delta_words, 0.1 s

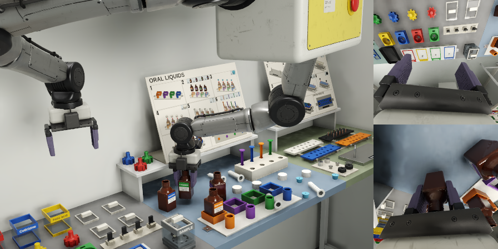R -32 560 1264, -1 100 0, 96 1 -27, 42. L -299 327 985, 0 100 0, 93 0 37, 94. Base. Camera 1486, -1 28 96, 100 5 0

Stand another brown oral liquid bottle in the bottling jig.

R right 1 up 51 away 1 tipaway 0 close 10 L away 1
